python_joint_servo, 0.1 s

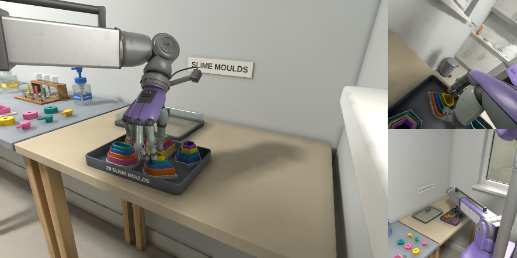R joints 32 86 163 -30 -109 134, 490 -396 57, 1 -9 -100, -98 -20 1, 31, tips 14 24 121, 24 70 123, 7 71 123, -8 31 78, -18 32 70. Torso joints 602. Base. Camera 132 -684 293, 82 44 -37, 49 -87 3
arm.servo_j([0.562, 1.499, 0.163, -0.522, -1.911, 2.338])
arm.gripper.move(0.031)
arm.move_thumb(0.014, 0.024, 0.121)
arm.move_index(0.024, 0.070, 0.123)
arm.move_middle(0.007, 0.071, 0.123)
arm.move_ring(-0.008, 0.031, 0.078)
arm.move_little(-0.018, 0.032, 0.070)
torso.move(0.602)
base.move(0.000, 0.000, 0.000)

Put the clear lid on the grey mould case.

arm.servo_j([0.548, 1.529, 0.156, -0.536, -1.903, 2.274])
arm.gripper.move(0.029)
arm.move_thumb(0.015, 0.026, 0.121)
arm.move_index(0.024, 0.069, 0.123)
arm.move_middle(0.007, 0.069, 0.123)
arm.move_little(-0.018, 0.032, 0.071)
